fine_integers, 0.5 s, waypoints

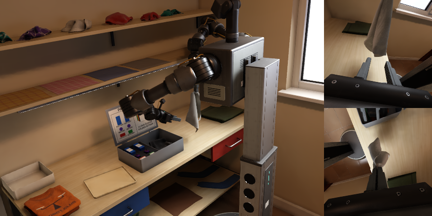R 378 -155 1125, -1 0 -100, 98 -19 0, 2. L 420 4 979, -29 -85 -44, -95 32 0, 38. Base. Camera -682 1386 1746, 62 -70 -36, -77 -64 -7
37764,-15505,112505,-24173,-20016,61,213,41976,380,97858,12382,-17198,7703,3800,0,0,0

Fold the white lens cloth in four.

37779,-15544,115332,-24296,-19898,52,333,41959,386,97926,12410,-17202,7704,3800,0,0,8
